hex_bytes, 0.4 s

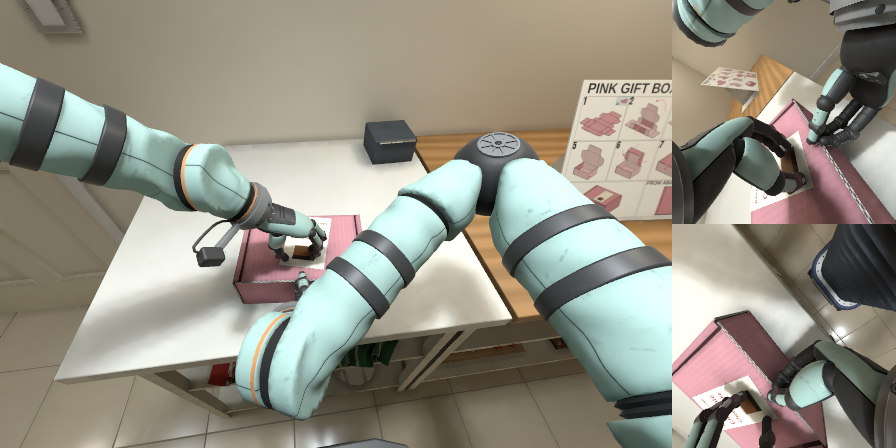R -43 393 226, -13 21 97, 3 98 -21, 0, tips 12 27 105, 17 35 98, 4 36 98. L -54 374 272, 1 100 8, -98 3 -20, 34, tips 14 -16 104, 19 -64 105, 3 -62 105. Base. Head -8 38. Camera 1322, 2 74 67, 100 -2 0

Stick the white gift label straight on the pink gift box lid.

7FF6BC76B7E89D79BCAF78017EB8058108AC8127FA8B98206BC9F8771AB37ED8D87C87F98198067F27EF8017FF7D2803800800800800800
